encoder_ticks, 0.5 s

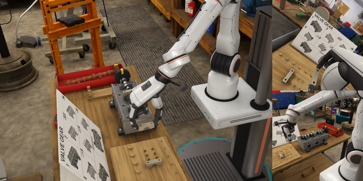R joints -34 -2 119 -45 41 47, 533 258 160, 0 1 -100, 100 1 0, 38, tips 21 25 177, 22 105 178, 9 63 91, -14 59 80, -31 59 73. Torso joints 472. Base. Camera 758 1172 958, -17 -81 -56, -97 24 -5
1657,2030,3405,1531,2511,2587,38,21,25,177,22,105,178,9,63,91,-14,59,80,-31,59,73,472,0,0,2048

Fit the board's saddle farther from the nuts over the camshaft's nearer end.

1815,1920,3434,1688,2524,2305,23,22,42,175,23,89,175,9,64,89,-14,60,79,-30,59,72,472,0,0,2048
